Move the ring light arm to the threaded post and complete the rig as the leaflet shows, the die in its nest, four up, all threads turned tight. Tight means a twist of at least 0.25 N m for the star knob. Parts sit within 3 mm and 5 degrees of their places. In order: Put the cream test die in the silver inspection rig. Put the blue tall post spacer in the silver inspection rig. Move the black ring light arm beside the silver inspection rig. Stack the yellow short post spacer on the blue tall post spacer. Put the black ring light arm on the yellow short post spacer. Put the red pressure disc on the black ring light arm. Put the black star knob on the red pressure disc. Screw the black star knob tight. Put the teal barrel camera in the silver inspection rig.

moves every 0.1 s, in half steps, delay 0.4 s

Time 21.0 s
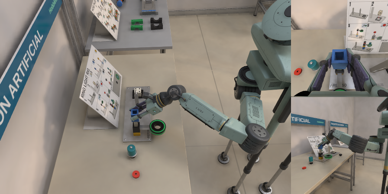C548 R476733442420559500501501600036e596712386

R498484599e431484537
R498488594e427502537
R498494587e432500538
R499502566
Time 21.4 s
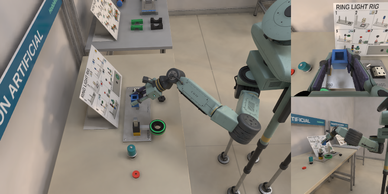C548 R475728460420559499500502600036e584704393

R501508544
R502508522
R501504509
hold
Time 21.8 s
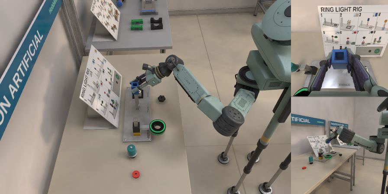C548 R475727478419559499500502600036e571703401

hold
hold
hold
hold
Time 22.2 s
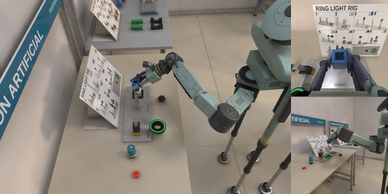C548 R475728480419559499500501600036e569702402

R499514498
R499528498
R497532499501502502500
R499528498
R499522498
R500518500
R501516502
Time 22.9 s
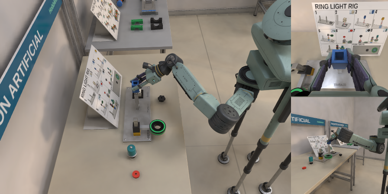C548 R475732480419559500501501600036e569705402

R500518500
R500530500
R499546498
R500564500
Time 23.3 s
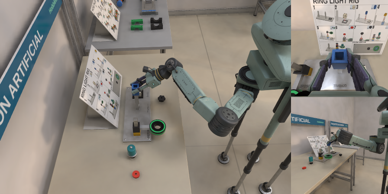C548 R475736480419559500501501600036e568707401

R500578500
R500588500e491540496
R499586498e492540495
R500570500e492538498
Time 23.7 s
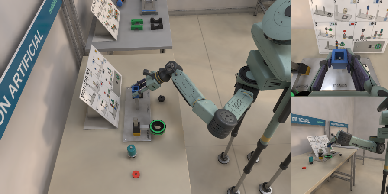C548 R475743480419559500501501600036e567712400

R500554500e493530500
R500540500
R500528500500500500523
R500516500
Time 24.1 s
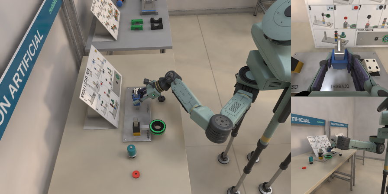C548 R475762480419559500501501600036e565720399

hold
hold
hold
hold
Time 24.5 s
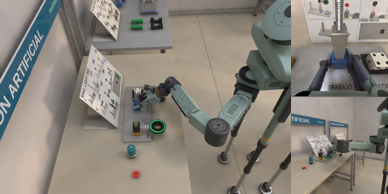C548 R475768480419559500501501600038e565724399

hold
hold
R524484497
R549468496502500499500
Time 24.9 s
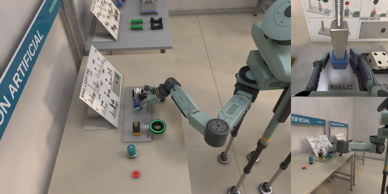C548 R475768480419559500501501600059e565724399

R571452490501500497500
R581444484e556456473
R577442466
R566442447501500497500
R535454421500498496500
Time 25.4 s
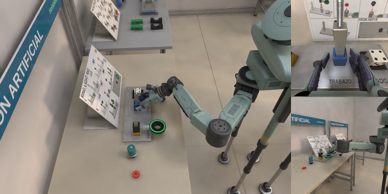C548 R482764479419559501501500600059e570721396

R504468405
R475484399501500497500
R459494396501500497500e563514481
R454502404
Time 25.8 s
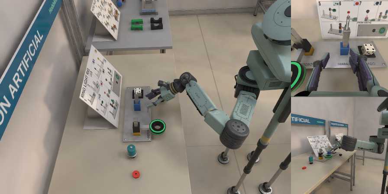C548 R496752471420560501501500600059e587714388

R457506409
R468512431500500500500
R479516452
R488512477
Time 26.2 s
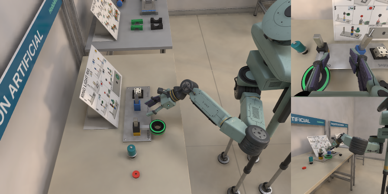C548 R491750451422562500501500600059e601717384

R495504491
hold
hold
hold
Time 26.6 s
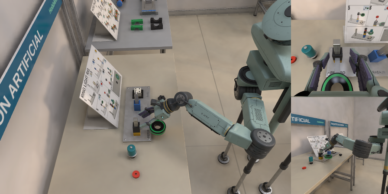C548 R484752438422562501501500600059e604721382

R488512500
R475526501
R468534501
R469532500
R474526499
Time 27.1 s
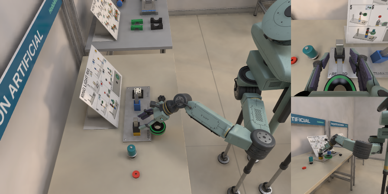C548 R483753437422562500501501600059e603721382

R479520501
R488510500
hold
hold
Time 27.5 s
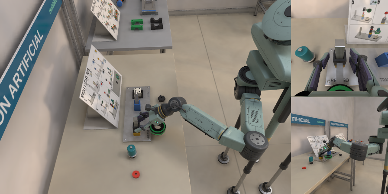C548 R477759437422562500501501600059e597726383

R502500499500500500460
R500500500500498500460
R500500500500500500460
R501500502500500500460e498490501
R500500500500500500460e500490500
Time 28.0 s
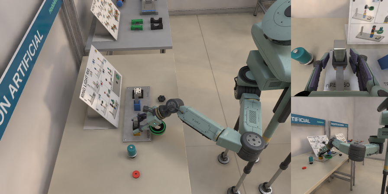C548 R476761437422562500501500600059e596727383

R500500500500500500461e498494501
Re500504500
hold
hold
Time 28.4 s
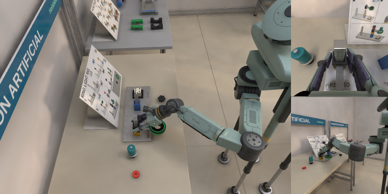C548 R476761438422562500500500600036e596725383

hold
R500498500499500498500
R500478500500500496500
R500452500
